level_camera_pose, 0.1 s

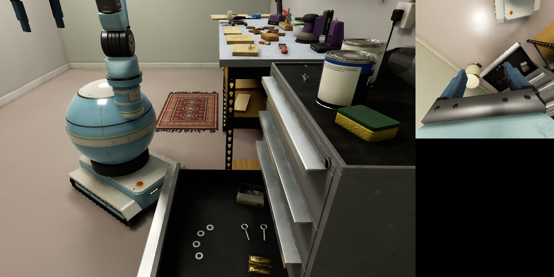R -469 90 803, 0 100 0, 59 0 80, 83. Camera 879, -1 51 86, 100 1 0
R383523451500600500559500580083

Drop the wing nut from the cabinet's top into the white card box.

R390523451500600499560501580043
